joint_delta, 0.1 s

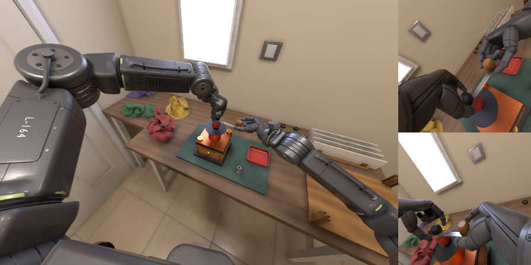R joints 43 49 -49 121 30 -39 113, 547 -67 229, 26 90 -36, 96 -28 0, 18, tips 12 18 105, 13 61 105, 5 36 62, -8 34 56, -18 33 50. L joints 114 25 -112 93 90 -47 36, 572 14 236, -1 2 -100, -81 58 2, 22, tips 12 -15 105, 12 -62 106, 5 -37 57, -8 -33 50, -18 -34 46. Torso joints 700. Base. Camera 134 14 573, 70 13 -70, 18 -98 0

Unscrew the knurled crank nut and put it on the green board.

R500500500500500500500499t500500500i500500500m499500500r500501500l500499500 L409526606419674471068491t500493500i500506500m500500506r500499505l501501505 B500500500
